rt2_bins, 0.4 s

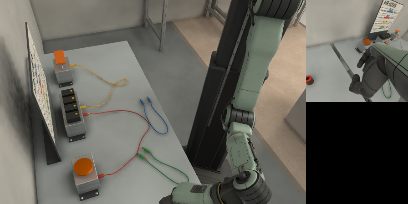R 618 -128 222, 33 -11 -94, -31 -95 0, 12, tips 22 34 128, 23 79 131, 8 52 90, -14 48 79. Base. Camera 889 -170 1013, -66 -14 -74, -27 96 5

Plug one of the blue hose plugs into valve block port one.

0 124 126 127 128 128 128 228 128 128 128 128 128 128 128 128 128 128 128 128 128 128 128
